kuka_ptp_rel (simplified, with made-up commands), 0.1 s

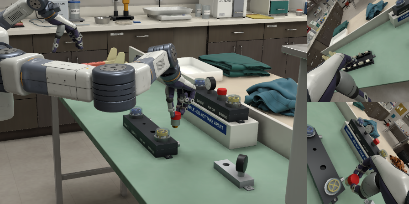R joints 95 75 -93 109 -102 57 -157, 552 -353 139, 0 -1 -100, 97 24 0, 23, tips 15 26 124, 23 65 125, 6 63 125, -10 40 59, -21 40 54. L joints 82 56 -53 122 68 -100 57, 500 228 259, 0 0 -100, -100 0 0, 96, tips 15 12 123, 21 -106 124, 4 -106 125, -13 -107 122, -28 -104 102. Torso joints 667. Base. Camera -401 -1368 605, 62 73 -30, 77 -64 1

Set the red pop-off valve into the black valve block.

R: PTP_REL {A1 -0.66, A2 -1.81, A3 0.31, A4 1.36, A5 -0.39, A6 -0.22, A7 0.54}
R: GRIP(8.3)
R: SET_little({little_x -0.4, little_y 1.0, little_z -1.2})
